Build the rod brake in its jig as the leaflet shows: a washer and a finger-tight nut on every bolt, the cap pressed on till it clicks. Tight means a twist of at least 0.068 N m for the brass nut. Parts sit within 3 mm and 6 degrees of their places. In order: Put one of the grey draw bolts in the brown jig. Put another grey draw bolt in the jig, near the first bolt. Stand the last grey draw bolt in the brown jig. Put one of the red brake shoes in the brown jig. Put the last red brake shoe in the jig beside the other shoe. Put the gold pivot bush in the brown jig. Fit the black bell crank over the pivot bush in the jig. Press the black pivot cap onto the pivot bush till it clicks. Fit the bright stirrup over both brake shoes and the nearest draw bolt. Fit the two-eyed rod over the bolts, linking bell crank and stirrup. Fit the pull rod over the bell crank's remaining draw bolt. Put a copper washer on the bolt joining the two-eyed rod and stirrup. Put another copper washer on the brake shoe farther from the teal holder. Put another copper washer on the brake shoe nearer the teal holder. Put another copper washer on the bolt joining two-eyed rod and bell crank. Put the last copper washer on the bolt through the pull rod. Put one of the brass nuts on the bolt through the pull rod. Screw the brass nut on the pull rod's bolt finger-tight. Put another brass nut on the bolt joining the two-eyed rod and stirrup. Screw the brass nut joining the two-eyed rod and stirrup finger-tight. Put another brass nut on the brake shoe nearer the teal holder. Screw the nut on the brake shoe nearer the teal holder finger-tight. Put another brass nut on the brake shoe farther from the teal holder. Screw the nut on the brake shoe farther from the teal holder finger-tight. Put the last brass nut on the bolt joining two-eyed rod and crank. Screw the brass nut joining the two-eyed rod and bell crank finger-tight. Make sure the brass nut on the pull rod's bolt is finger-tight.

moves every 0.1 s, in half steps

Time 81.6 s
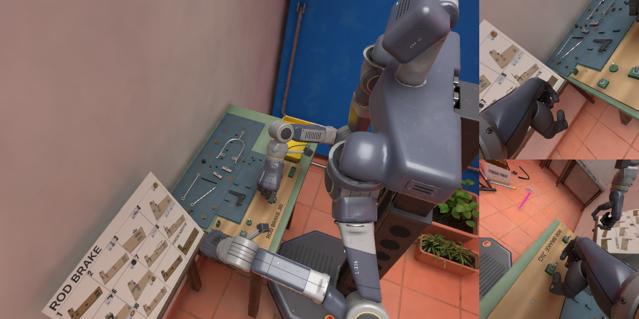C550 R527742412500600500470500405017t517524606i517570607m506544574r490540566l478540559e600720457 L483736355500600500567500425008t518470606i518436608m506457574r490460566l478461560e567690298

R503518501
R502522499
R502520499
hold
R503502501
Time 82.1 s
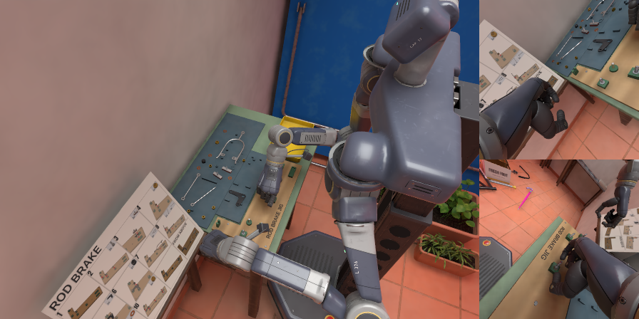C550 R527747412500600500470500405017t517524606i517570607m506544574r490540566l478540559e602720457 L483736355500600500567500425008t518470606i518436608m506457574r490460566l478461560e567690298

hold
Rt501505500i501496500
hold
Ri500496500
Rt500502500i500496500
Ri500496500
